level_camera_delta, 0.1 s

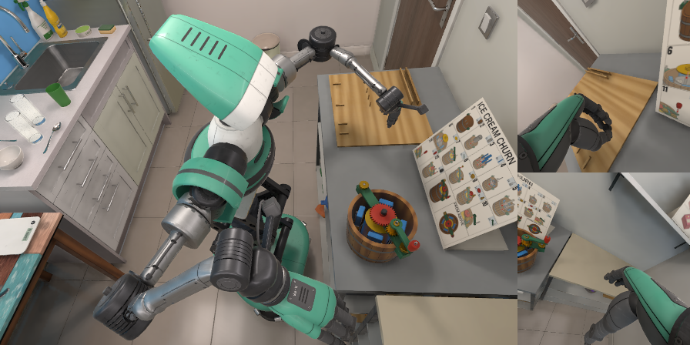R 22 573 126, 0 100 0, 94 0 -33, 96, tips 15 -12 123, 21 106 124, 4 106 125, -13 107 122, -28 104 102. L 394 861 835, 1 100 1, -50 1 -87, 7, tips 15 -36 125, 24 -57 126, 6 -58 125, -10 -43 56, -22 -42 51. Base. Camera 1004, -10 80 60, 99 13 0

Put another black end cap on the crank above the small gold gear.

R500500500t500500500 L485487444499519501493t502486496i498510497m500506498r500500500l501501501 B500500500
